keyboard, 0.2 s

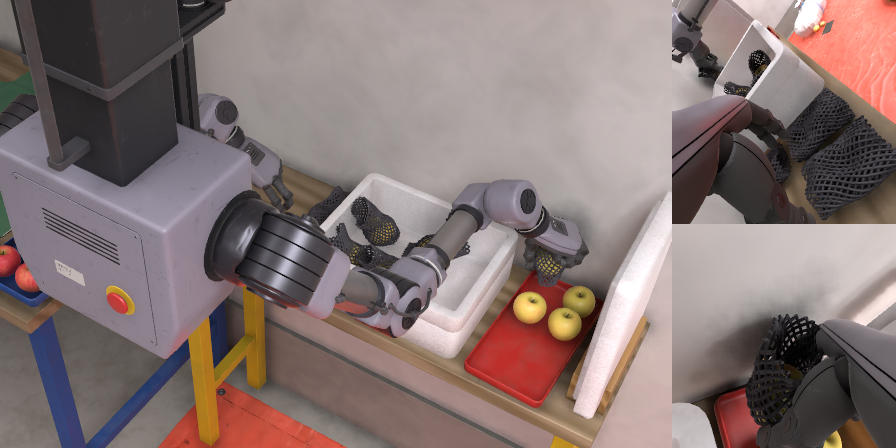R 454 1275 1263, 5 100 8, 99 -6 12, 59, tips 15 7 124, 24 81 125, 5 82 125, -12 43 56, -28 40 51. L -105 1274 1417, 14 97 22, -85 0 52, 82, tips 15 2 124, 25 -95 126, 5 -95 126, -11 -40 66, -27 -38 59. Base. Camera 1376, 2 69 73, 100 -3 0

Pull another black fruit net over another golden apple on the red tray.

R> a16 r39 s3 k1 q7 l1 x15 L> f4
